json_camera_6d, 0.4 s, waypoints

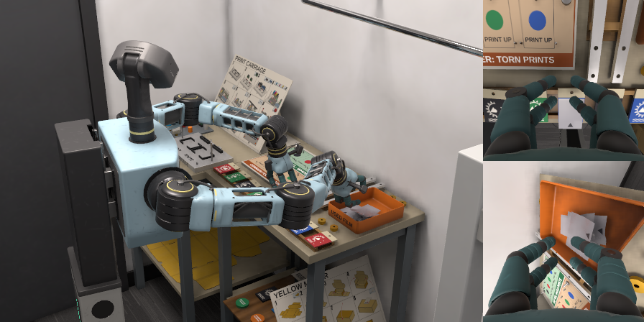R 346 100 1929, 50 40 76, -48 86 -14, 21, tips 18 -19 131, 19 18 131, -19 18 131, -19 -17 131. L 135 88 2033, 17 84 51, 51 37 -78, 19, tips 19 18 131, 19 -18 131, -19 -18 131, -19 18 131. Base. Camera 1018, -2 -90 -44
{"right": {"position": [0.346, 0.100, 1.929], "rotation": [0.716, 0.300, -0.631, -0.484, 0.864, -0.139], "gripper": 0.021, "thumb": [0.018, -0.019, 0.131], "index": [0.019, 0.018, 0.131], "middle": [-0.019, 0.018, 0.131], "ring": [-0.019, -0.017, 0.131]}, "left": {"position": [0.135, 0.088, 2.033], "rotation": [0.844, -0.390, 0.369, 0.511, 0.372, -0.775], "gripper": 0.019, "thumb": [0.019, 0.018, 0.131], "index": [0.019, -0.018, 0.131], "middle": [-0.019, -0.018, 0.131], "ring": [-0.019, 0.018, 0.131]}, "base": [0.000, 0.000, 0.000]}

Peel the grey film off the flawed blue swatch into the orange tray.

{"right": {"position": [0.329, 0.096, 1.918], "rotation": [0.722, 0.299, -0.624, -0.488, 0.860, -0.152], "gripper": 0.021, "thumb": [0.018, -0.019, 0.131], "index": [0.019, 0.019, 0.130], "middle": [-0.019, 0.018, 0.131], "ring": [-0.019, -0.018, 0.131]}, "left": {"position": [0.135, 0.088, 2.033], "rotation": [0.844, -0.390, 0.369, 0.511, 0.372, -0.775], "gripper": 0.019, "thumb": [0.019, 0.018, 0.131], "index": [0.019, -0.018, 0.131], "middle": [-0.019, -0.018, 0.131], "ring": [-0.019, 0.017, 0.131]}, "base": [0.000, 0.000, 0.000]}
